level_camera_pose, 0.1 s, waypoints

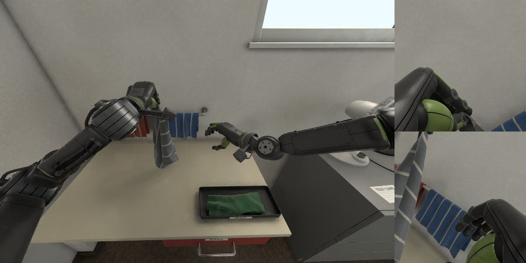R 58 336 425, -50 76 41, -40 -62 68, 47, tips 15 16 124, 21 78 126, 4 78 125, -13 78 121, -27 80 109. L -149 183 448, 0 66 75, 0 75 -66, 0, tips 13 -43 124, 22 -49 125, 2 -48 125, -13 -47 122, -28 -49 109. Base. Head 0 34. Camera 1379, 0 57 82, 100 0 0
R515584356450576541460438568047t500500500i500500500m500500500r500500500l500500500 L463546362500566575500575434000t500500500i500500500m500500500r500500500l500500500 B500500500 E500500

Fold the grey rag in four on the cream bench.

R515586355451578539466442574048i500501500r500500501 L463546362500566575501575434000t505472486i497517493m502508496r500499500l500499500
